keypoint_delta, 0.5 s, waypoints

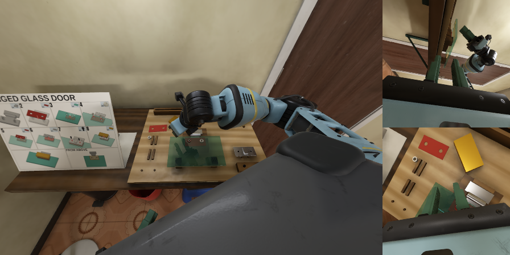R -52 399 346, -35 86 36, 71 0 70, 30. L -122 478 63, 40 0 92, -1 -100 0, 24. Base. Head -27 48. Camera 1365, 0 74 67, 100 0 0

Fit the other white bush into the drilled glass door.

R377511560489499419435499448 L500500500500501500500501500 B500500500 E501500
